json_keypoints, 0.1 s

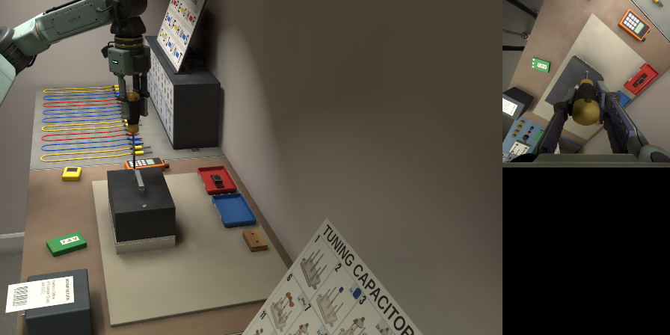R 609 122 286, 2 -4 -100, 81 58 -1, 32. Base. Camera 473 -1078 750, 31 84 -45, 95 -31 7
{"arm": {"points": [606.7, 127.3, 405.9, 588.0, 106.9, 286.3, 630.0, 137.0, 285.7]}, "base": [0.0, 0.0, 0.000]}

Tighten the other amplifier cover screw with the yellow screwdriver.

{"arm": {"points": [609.5, 127.7, 404.9, 587.7, 119.6, 285.3, 630.2, 124.1, 284.8]}, "base": [0.1, 0.0, 0.000]}
